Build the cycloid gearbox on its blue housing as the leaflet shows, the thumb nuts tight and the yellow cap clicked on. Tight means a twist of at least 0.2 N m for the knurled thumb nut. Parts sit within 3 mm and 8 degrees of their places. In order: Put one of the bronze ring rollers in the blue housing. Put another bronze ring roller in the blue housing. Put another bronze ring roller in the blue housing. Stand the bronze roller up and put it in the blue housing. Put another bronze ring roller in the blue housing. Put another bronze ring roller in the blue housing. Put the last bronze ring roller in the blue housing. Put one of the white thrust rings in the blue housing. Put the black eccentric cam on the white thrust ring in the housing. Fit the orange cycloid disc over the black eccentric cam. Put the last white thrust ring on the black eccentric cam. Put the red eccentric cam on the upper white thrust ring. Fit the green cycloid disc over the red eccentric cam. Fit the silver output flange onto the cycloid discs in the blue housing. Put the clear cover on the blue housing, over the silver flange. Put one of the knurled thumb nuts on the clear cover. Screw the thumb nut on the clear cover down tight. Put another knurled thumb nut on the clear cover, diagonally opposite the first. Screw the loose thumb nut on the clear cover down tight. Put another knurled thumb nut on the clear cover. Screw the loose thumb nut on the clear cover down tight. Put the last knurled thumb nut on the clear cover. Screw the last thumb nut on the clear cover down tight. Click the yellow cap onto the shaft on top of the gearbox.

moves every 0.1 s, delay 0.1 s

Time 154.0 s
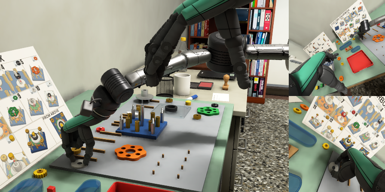C515 R459591437500600499407501538013t515525624i515562625m507544571r490540562l479540556e554528473 L518520358500600500598500479096t515512623i521394624m504394625r487393622l472396602e572521292

R501495501m500500497r500500497l500500498
R502485503
R507478511m500500497r500501497l500501498
R515477524
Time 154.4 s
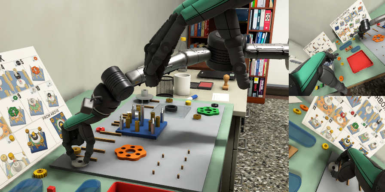C515 R460589438500600500407501538013t515525624i515562625m507544567r490540559l479540554e554527474 L518520358500600500598500479096t515512623i521394624m504394625r487393622l472396602e572521292

R522480535m500500497l500501498
R525482541500499499500
R527483543m500501498r499501499l500501499
R528482543500499499500
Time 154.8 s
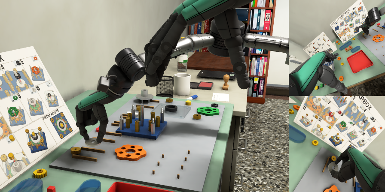C515 R468580451500600500407500537013t515525624i515562625m507544564r491541557l478541552e560520492 L518520359500600500598500479096t515512623i521394624m504394625r487393622l472396602e572521292

R528482544
R528483544r500502499
R528483544500499499500
R528483544
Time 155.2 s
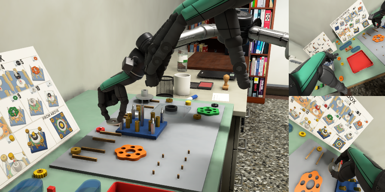C515 R482572471500600500407500536014t515525624i515562625m507545563r490543556l478542551e575514515 L518520358500600500598500479096t515512623i521394624m504394625r487393622l472396602e572521292

R528483543
R527483542e536495528
R524489538500499498500
R520499531
